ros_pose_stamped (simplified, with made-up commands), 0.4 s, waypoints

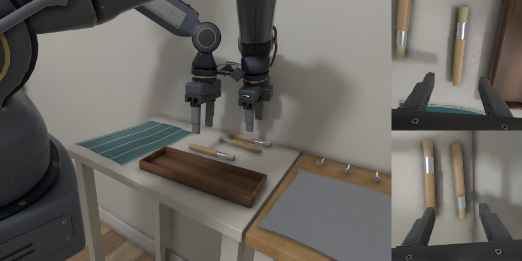R 670 -151 80, 26 4 -97, 96 14 26, 60. L 536 -69 78, 0 0 -100, -98 -18 0, 60. Camera 43 -472 296, 71 62 -34, 66 -75 3
right_pose: {position: {x: 0.6705, y: -0.1515, z: 0.0797}, orientation: {x: 0.650, y: 0.749, z: 0.101, w: 0.085}}
right_gripper: {position: 0.0600}
left_pose: {position: {x: 0.5362, y: -0.0691, z: 0.0783}, orientation: {x: 0.769, y: -0.639, z: 0.001, w: 0.000}}
left_gripper: {position: 0.0600}

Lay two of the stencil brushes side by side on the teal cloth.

right_pose: {position: {x: 0.6881, y: -0.1339, z: 0.0297}, orientation: {x: 0.646, y: 0.750, z: 0.107, w: 0.090}}
right_gripper: {position: 0.0270}
left_pose: {position: {x: 0.5371, y: -0.0835, z: 0.0260}, orientation: {x: 0.769, y: -0.639, z: 0.000, w: 0.000}}
left_gripper: {position: 0.0270}
